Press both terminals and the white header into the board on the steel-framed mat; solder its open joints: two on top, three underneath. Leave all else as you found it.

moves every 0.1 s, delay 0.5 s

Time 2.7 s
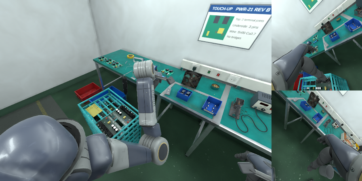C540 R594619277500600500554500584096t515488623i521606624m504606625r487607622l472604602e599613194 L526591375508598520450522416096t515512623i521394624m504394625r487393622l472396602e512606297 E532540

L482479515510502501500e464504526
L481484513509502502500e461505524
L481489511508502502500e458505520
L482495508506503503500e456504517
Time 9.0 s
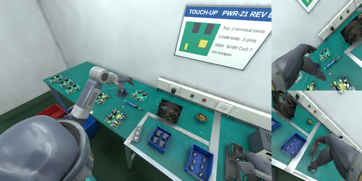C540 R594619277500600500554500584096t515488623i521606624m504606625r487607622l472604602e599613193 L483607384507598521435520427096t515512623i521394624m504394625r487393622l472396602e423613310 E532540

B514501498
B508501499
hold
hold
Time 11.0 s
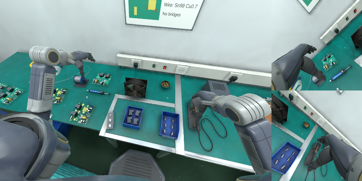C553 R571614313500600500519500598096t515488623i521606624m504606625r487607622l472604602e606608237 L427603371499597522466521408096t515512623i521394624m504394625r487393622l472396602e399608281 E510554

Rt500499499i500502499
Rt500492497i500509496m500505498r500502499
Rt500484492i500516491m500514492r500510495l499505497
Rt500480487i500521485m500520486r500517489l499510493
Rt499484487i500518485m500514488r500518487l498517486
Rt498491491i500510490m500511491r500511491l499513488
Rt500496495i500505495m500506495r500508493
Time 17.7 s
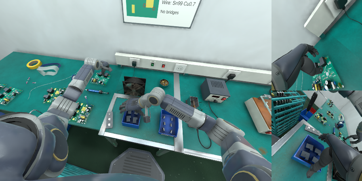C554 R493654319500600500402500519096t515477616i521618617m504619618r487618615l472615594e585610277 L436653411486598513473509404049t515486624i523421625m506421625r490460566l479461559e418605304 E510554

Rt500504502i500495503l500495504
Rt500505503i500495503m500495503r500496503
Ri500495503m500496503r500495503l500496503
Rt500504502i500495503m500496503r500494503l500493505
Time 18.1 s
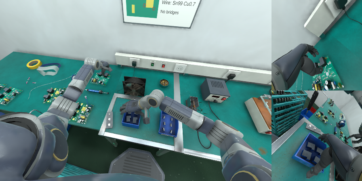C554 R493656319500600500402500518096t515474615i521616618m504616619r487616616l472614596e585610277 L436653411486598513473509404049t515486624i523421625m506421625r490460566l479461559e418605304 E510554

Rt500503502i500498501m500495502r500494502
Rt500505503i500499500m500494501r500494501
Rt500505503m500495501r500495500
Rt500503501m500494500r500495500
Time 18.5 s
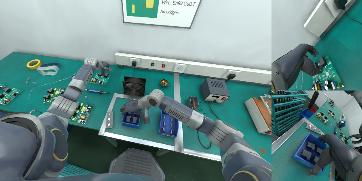C554 R493656319500600500402500518096t515479618i521611621m504612622r488613619l472609599e585610277 L436653411486598513473509404049t515486624i523421625m506421625r490460566l479461559e418605304 E510554

Rt500501500m500495500r500495500
Rt500504502i500496502m500501500r500499500l500503498
Rt500510503i500494502m500501500r500499500
Rt500516505i500493503m500499501r500498501
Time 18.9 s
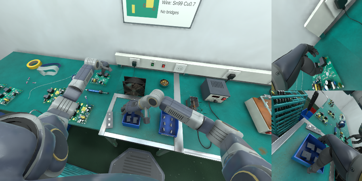C554 R493656319500600500402500518096t515483621i521609623m504605625r488604621l471602603e585610277 L436653411486598513473509404049t515486624i523421625m506421625r490460566l479461559e418605304 E510554

Rt500518505m500497500l500502499
hold
Rm500496500r500497501
Rt500514504i500492503l501499501
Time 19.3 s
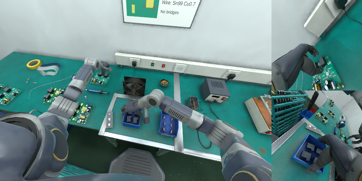C554 R493656319500600500402500518096t515482621i521608623m504603625r488602621l471603603e585610277 L436653411486598513473509404049t515486624i523421625m506421625r490460566l479461559e418605304 E510554

Rl501498501
hold
hold
Rt500515504i500494502r500498500l500502499
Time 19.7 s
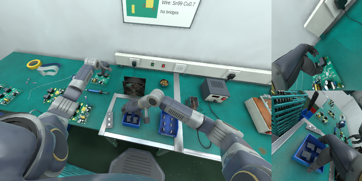C554 R493656319500600500402500518096t515485622i521608623m504603625r488602622l471606601e585610277 L436653411485598513473509404049t515486624i523421625m506421625r490460566l479461559e418605304 E510554

hold
R500501499
R500496499r500497501l500499501
R500490500
R501485502
R501484503
R501489501
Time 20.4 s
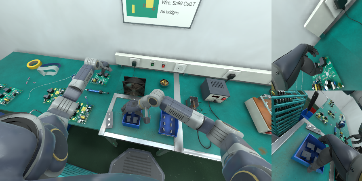C554 R493656319500600500402500518096t515485622i521607624m504603625r488603621l472606601e585610277 L436653411485598513473509404049t515486624i523421625m506421625r490460566l479461559e418605304 E510554

hold
Rt499513503m500495501
hold
R502499500
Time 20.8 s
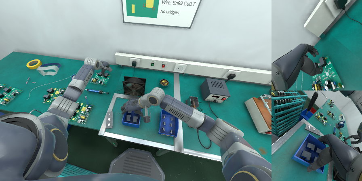C554 R493652319500600500402500518096t515486622i521607624m504603625r487603622l472605602e585609278 L436653411486598513473509404049t515486624i523421625m506421625r490460566l479461559e418605304 E510554

R508499504e505497500
R515498509e509495498
R522497513e511495496
R526497515e512496495
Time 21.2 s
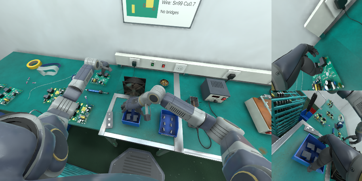C554 R493650320500600500402500518096t515486622i521607624m504603625r487603622l472605602e585608279 L436653411486598513473509404049t515486624i523421625m506421625r490460566l479461559e418605304 E510554

R528498516500501501500e511496495
R528498516
R527498515t498512503r501497501
R526500513
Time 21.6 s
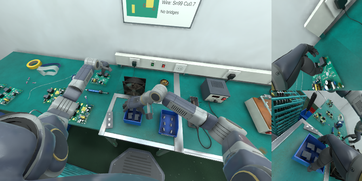C554 R497650323500600500402500518096t515486622i521607624m504603626r487603622l472605602e588607278 L436653411486598513473509404049t515486624i523421625m506421625r490460566l479461559e418605304 E510554

R525502511
R523504508
R520506506
R518507504
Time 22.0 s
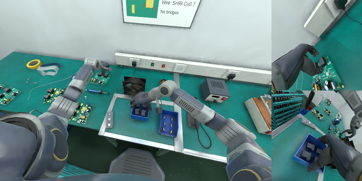C554 R509649330499600500402499519096t515486622i521607624m504603626r487603622l472605602e593605276 L436653411485598513473509404049t515486624i523421625m506421625r490460566l479461559e418605304 E510554

R512507502
R507508501501500499500
R503509500e500500500
R501508499500500500500t500509503i500496502m501496501r500498500e500500501
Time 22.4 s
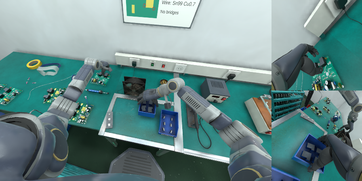C554 R520651335499600500402499519096t514486622i521607624m504603626r488603622l472605602e595605273 L436653411485598513473509404049t515486624i523421625m506421625r490460566l479461559e418605304 E510554

R500504499t500503501i500499500m500499500r500499500
R500503499t500501500i500501500m500501500r500501500l500501499
Rt500501500i500502499m500503500r500503500l500502498
Rt500500501i500503498m500504499r500504499l500504497
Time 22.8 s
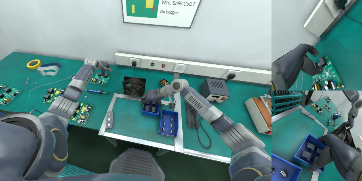C554 R524655336500600500402500519096t514486622i521607624m504603626r488603622l472605602e595606271 L436653411485598513473509404049t515486624i523421625m506421625r490460566l479461559e417605304 E510554

Rt500499500i500504497m500505498r500505498l500505497
Rt501492495i500514491m500511494r500511494l500510493
Rt499492494i500515489l500506495
Rt501497497i501514488l500502499
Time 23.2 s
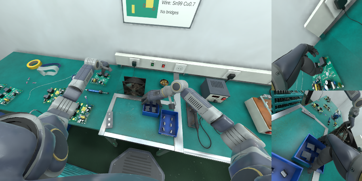C554 R524656337499600500402499519096t514482620i521608623m504604626r488604622l472605602e596606272 L436653411485598513473509404049t515486624i523421625m506421625r490460566l479461559e418605304 E510554

Rt501502500i500501497
Ri500494504
Rt501501501
Rt500501501
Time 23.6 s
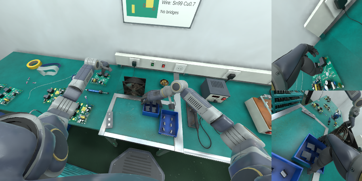C554 R524656336499600500402499519096t514477618i521615620m504613622r488613618l472613596e595606272 L436653411485598513473509404049t515486624i523421625m506421625r490460566l479461559e418605304 E510554

hold
R501498499
R501491499i500499500
R501484499
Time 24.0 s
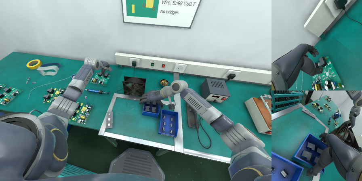C554 R524656336499600500402499519096t515477617i521621615m504617620r488616616l472613596e595606272 L436653411485598513473509404049t515486624i523421625m506421625r490460566l479461559e417605304 E510554

R502478499
R502476498
R501480498
R501486499
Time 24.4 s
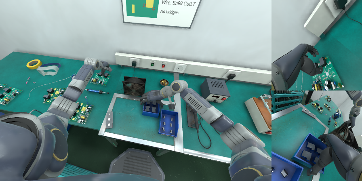C554 R524655336500600500402500519096t515478618i521616618m504617620r488617616l472614595e596606272 L436653411485598513473509404049t515486624i523421625m506421625r490460566l479461559e418605304 E510554

R501492499
R500497499
hold
hold
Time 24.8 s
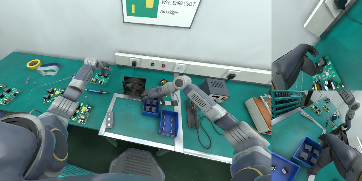C554 R525646336499600500402499519096t515478618i521615618m504617620r488617616l472614595e598603273 L436653411485598513473509404049t515486624i523421625m506421625r490460566l479461559e417605304 E510554

hold
Rt517509503i501505498m500502500r500501500
Rt548540501i503514492m500512497r499506498l499501499
Rt561572485i504518488m500523492r498512494l496504497
Rt541593464i504519485m500530486r496521487l492507493
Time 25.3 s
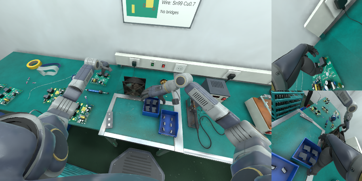C554 R525644336499600500402499519096t515478618i521615618m504617620r488617616l472614595e598602273 L436653411485598513473509404049t515486624i523421625m506421625r490460566l479461559e418605304 E510554

Rt495590454m500524485r496521485l491504495
Rt480555470i502508492r497514489l493505494
Rt478524488m501503497r499504497l496503496
Rt491502502i497492508m500492507r500498502
Rt495488510i491462526m499454523r500478514l500493506
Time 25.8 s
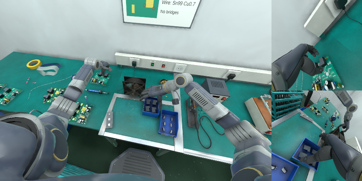C554 R525644336499600500402499519089t574529613i524631608m504635615r486626612l469616593e598602273 L436653411485598513473509404049t515486624i523421625m506421625r490460566l479461559e417605304 E510554

Rt490473513i491430528m500409506r504428515l505458517
Rt478462508i495420515m502406467r507405479l514426499
Rt468457496i499448502m503443451r506427454l515432469
Rt475469494i501476497m502482465r504471454l504463459
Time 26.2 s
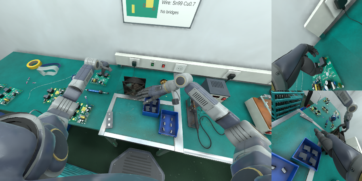C554 R525644336499600500402499519032t563600575i527642599m504653602r483644599l461621588e598602273 L436653411485598513473509404049t515486624i523421625m506421625r490460566l479461559e418605304 E510554

Rt485484495i500494499l505491472
Rt494495497m500499496r500500493l503499490
R502499498t498498498i500496499l501499496 L500500500
R508497496501504501500t498498499i500496499r500500499l501500498 L499506504
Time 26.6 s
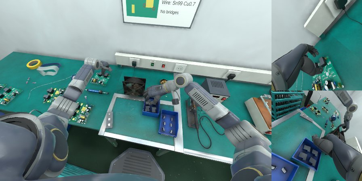C554 R525644336500600500402499519000t547576589i516575629m504561610r486569613l473577604e598602273 L436653411485598513473509404049t515486624i523421625m506421625r490460566l479461559e418605304 E510554

R515495494501508502500t499499499e511502483 L499512508
R525493491502512503500 L499516506
R533490489503515503500 L500517503
R536489487502517504500 L500515500
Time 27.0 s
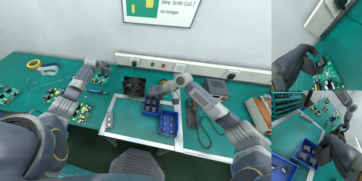C554 R525644336499600500402499519000t522546582i517551626m506543575r490540567l477539561e598602273 L436653411485598513473509404049t515486624i523421625m506421625r490460566l479461559e418605304 E510554

R536489486502518504500 L500511498t500495500i500504500m500504500
R536490486502518504500e504508456 L500506498i500505500m500505500
R536490487502518504500 Lt500495500i500505500m500505500
R536490487503518504500 Lt500496500i500505500m500505500
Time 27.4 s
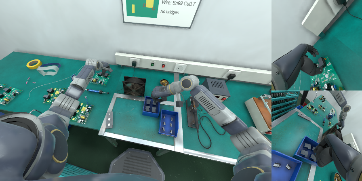C554 R533642333496600503406496532000t521544581i517548625m506543574r490540566l478539560e603605260 L436659414485598513473508404049t515486624i523421625m506421625r490460566l479461559e421604307 E510554

R536490487503517504500 Lt500496500i500505500m500505500
R537491488503517504500 Lt500496500i500505500m501505500
R538493489504517503500e486507466 Lt500499500i501500500m500501500
R538495489506517503500e482507466 Lt501484496i499507498m500507497r500500498l500500499
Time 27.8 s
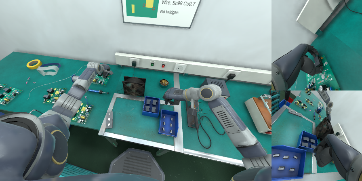C554 R549637328492599508418488556000t521544581i517548625m506543574r490540566l478539560e605610240 L436664414486598513473508404042t515482624i523425625m506425625r490460566l479461559e422605307 E510554

R537496490507516503500 Lt503469490i498514496m499514494r500500497l500500497
R529497493506512502500 Lt505460484i498520494m499520492
R520499495505508501500 Lt505463485i498520494m499520492r500500497l500500498
R516500497504506501500 Lt505463485i498522493m500522491r500500497l501500498
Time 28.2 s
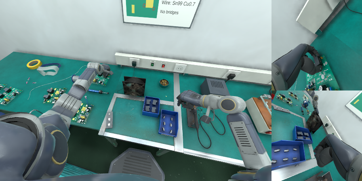C554 R565633323488598516437480575000t521544581i517548625m506543574r490540566l478539560e599614223 L436664414485598513473509404035t515480625i524429626m506429626r490460566l479461559e422604307 E510554

R516498499504505501500e472518506 Ll501499498
R518499498505506501500e442536527 Lt505462484m499521491r500500497l500499498
R524502495506510502500e427536538
R531503493508513502500e441522532 Lr500500497l500500498
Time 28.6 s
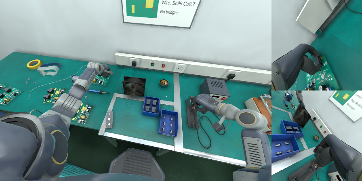C554 R579632320489595528455470584000t521545581i517548625m506543574r490540566l478539560e590617213 L436664414485598513473508404029t515475623i524430625m506430625r490460563l479460557e422604307 E510554

R536503492510514502500e461510522
R540503492510514502500e475505516 Lr499499498l500499498
R540503493511514502500e484502512
R538503494511515502500e489501508
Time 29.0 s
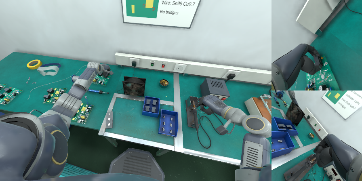C554 R587631320490593536464463585000t521544581i517548625m506543574r490540566l478539560e568629222 L436664414485598512473508404029t514475624i524431625m506431625r491460560l479460554e422604308 E510554

R539502493511515502500e493501507 Lt506462484r500499499
R539503494511515502500e497501506
R540507499512514502500e502500504
R542512503512513501500e509499502 Lt507462484r500498499l500500499
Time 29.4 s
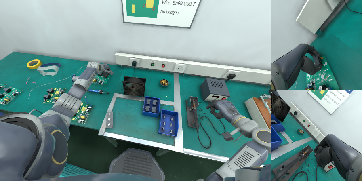C554 R602632318496587549481451585000t521544581i517548625m506543574r490540566l478539560e557632229 L436664414485598512473508404029t514475624i524431625m506431625r490460558l479459552e422604307 E510554

R539520511512509500500e519499500
R535526518512505499500
R529527520510502499500
R522523518507501498500
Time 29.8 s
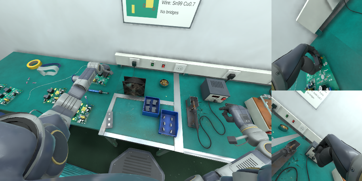C554 R619633316505577563501437577000t521545581i517548625m506543574r490540566l478539560e553632232 L436664414485598512473508404029t514475624i524431625m506431625r490458557l478458551e422604307 E510554

R515517514505501498500
R510511510504500499500
R506506509
R503503509
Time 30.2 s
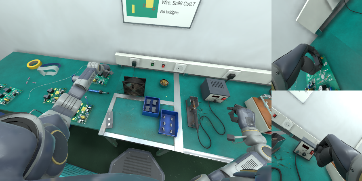C554 R638643322514563576512423562000t521545581i517548625m506543574r490540566l478539560e565631232 L436664414485598512473508404029t515475624i524431625m506431625r490457556l478458551e422604307 E510554

hold
R499500501
hold
hold
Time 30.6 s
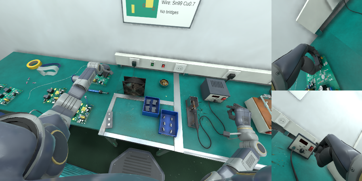C554 R644649328515557580511418556000t521544581i517548625m506543574r490540566l478539560e573629235 L436664414485598512473508404029t515475624i524431625m506431625r490457556l478458551e422604307 E510554

hold
hold
hold
hold
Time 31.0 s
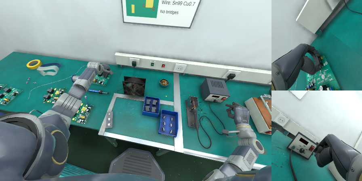C554 R645650330515557580511418557000t521544581i517548625m506543574r490540566l478539560e573629235 L436664414485598512473508404029t515475624i524431625m506431625r490457556l478458551e422604307 E510554

hold
R501499508
R502499516
R503499518
R503500516501501500500
R503498512
R501497509
R501496507
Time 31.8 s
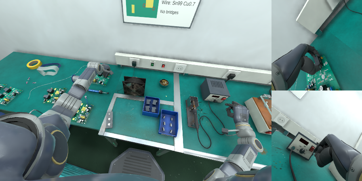C554 R645650334515557580511418556000t521544581i517548625m506543574r490540566l478539560e576628237 L436664414485598512473508404029t515475624i524431625m506431625r490457556l478458551e422604307 E510554

R501497508
R501497509
R501497509i499507503
R500499507
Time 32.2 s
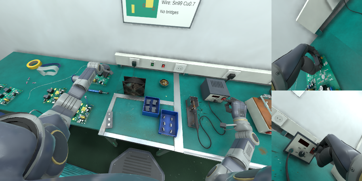C554 R647650340515557581511418556000t521544581i517546624m506543574r490540566l478539560e579627240 L436664414485598512473508404029t515475624i524431625m506431625r490457556l478458551e422604307 E510554

R499501504i498513505
R498501498i497515506
R497501492i497516506
R496500487e495502490
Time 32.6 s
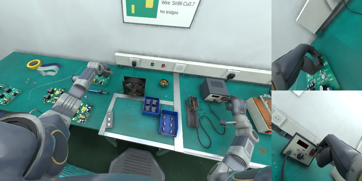C554 R647648343516557581511418556000t521544580i519539621m506543574r490540566l478539560e580626242 L436663415485598512473508404029t515475624i524431625m506431625r490457556l478458551e422604308 E510554

R496499484i498512503e493503489
R496499484i500502501
R497499487i501497499
Ri501492498 Li496522493
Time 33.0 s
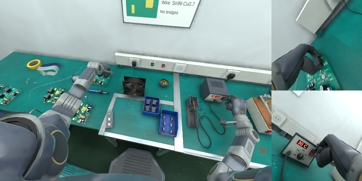C554 R647649341515557581511418556000t521544581i518545623m506543574r490540566l478539560e579627240 L436664415485598512473508404029t515475624i524431625m505431625r490457556l478458551e422604308 E510554

Ri500496499
R500499499i500497499
hold
hold
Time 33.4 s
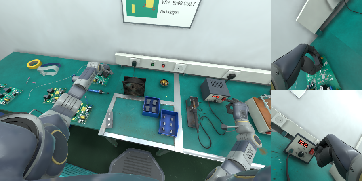C554 R646648336516557581511418556000t521544581i516555626m506543574r490540566l478539560e577628237 L436663414485598512473508404029t516475624i524431625m505431625r490457556l478458551e422604307 E510554

hold
R498495491499500500500 L499492500
R495490484498499500500 L500483498
R490485481497498500500 L501473492501501500500e488499493
